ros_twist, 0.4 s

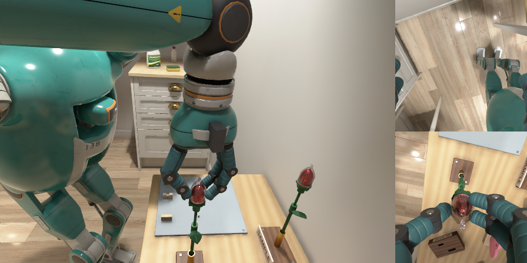R 520 -235 238, -1 1 -100, 81 58 0, 18, tips 0 -19 145, 12 16 146, -12 16 147. L 363 354 407, 0 0 -100, 0 -100 0, 126, tips 0 75 145, 12 -74 147, -12 -74 147. Base. Camera 570 -473 477, -20 85 -49, 96 27 7

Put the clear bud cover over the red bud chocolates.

right_twist: {linear: {x: 0.000, y: 0.000, z: -0.011}, angular: {x: 0.00, y: 0.00, z: 0.00}}
right_gripper: {position: 0.019}
right_thumb: {thumb_x: 0.000, thumb_y: -0.010, thumb_z: 0.002}
right_index: {index_x: 0.000, index_y: 0.008, index_z: 0.002}
right_middle: {middle_x: 0.000, middle_y: 0.009, middle_z: 0.002}
left_twist: {linear: {x: 0.000, y: 0.000, z: 0.000}, angular: {x: 0.00, y: 0.00, z: 0.00}}
left_gripper: {position: 0.126}
left_thumb: {thumb_x: 0.000, thumb_y: 0.000, thumb_z: 0.000}
left_index: {index_x: 0.000, index_y: 0.000, index_z: 0.000}
left_middle: {middle_x: 0.000, middle_y: 0.000, middle_z: 0.000}
cmd_vel: {linear: {x: 0.000, y: 0.000}, angular: {z: 0.000}}
